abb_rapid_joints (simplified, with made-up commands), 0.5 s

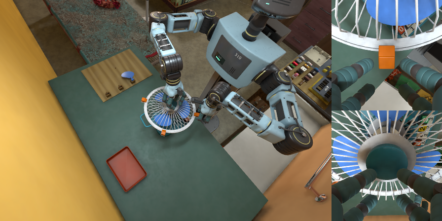R joints 93 24 -80 93 100 -84 -110, 465 18 293, -1 31 -95, -100 0 1, 24, tips 19 -20 131, 19 20 131, -19 20 131, -19 -20 131. L joints 98 49 -92 128 96 -90 118, 357 133 232, 0 0 -100, -78 -63 0, 30, tips 19 23 131, 19 -23 131, -19 -23 131, -19 23 131. Torso joints 717. Base. Camera 781 246 971, -34 -29 -89, -80 59 11
T_ROB_R: MoveAbsJ [93.1,23.5,-80.1,92.5,99.9,-84.1,-110.2], v10, fine, tool0;
T_ROB_R: g_MoveTo 23.5;
T_ROB_R: Set_thumb [18.6,-19.7,131.3];
T_ROB_R: Set_index [18.6,20.0,131.1];
T_ROB_R: Set_middle [-18.6,20.0,131.1];
T_ROB_R: Set_ring [-18.6,-20.0,131.1];
T_ROB_L: MoveAbsJ [98.0,49.4,-92.3,128.5,96.5,-89.8,117.8], v10, fine, tool0;
T_ROB_L: g_MoveTo 30.2;
T_ROB_L: Set_thumb [18.6,23.3,131.3];
T_ROB_L: Set_index [18.6,-23.1,131.1];
T_ROB_L: Set_middle [-18.6,-23.2,131.1];
T_ROB_L: Set_ring [-18.6,23.3,131.1];
Set_torso [717.2];
Set_base [0.0,0.0,0.0];

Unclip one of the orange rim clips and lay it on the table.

T_ROB_R: MoveAbsJ [92.3,23.7,-82.0,92.6,99.2,-82.0,-110.7], v30, fine, tool0;
T_ROB_R: g_MoveTo 24.6;
T_ROB_R: Set_thumb [18.6,-20.0,131.4];
T_ROB_R: Set_index [18.6,20.1,131.1];
T_ROB_R: Set_middle [-18.6,20.1,131.1];
T_ROB_R: Set_ring [-18.6,-20.1,131.1];
T_ROB_L: MoveAbsJ [97.0,49.3,-93.1,128.3,95.0,-88.9,117.7], v20, fine, tool0;
T_ROB_L: g_MoveTo 28.3;
T_ROB_L: Set_thumb [18.6,20.3,131.3];
T_ROB_L: Set_index [18.6,-20.6,131.1];
T_ROB_L: Set_middle [-18.6,-20.7,131.1];
T_ROB_L: Set_ring [-18.6,20.7,131.1];
Set_base [0.0,-0.2,0.0];
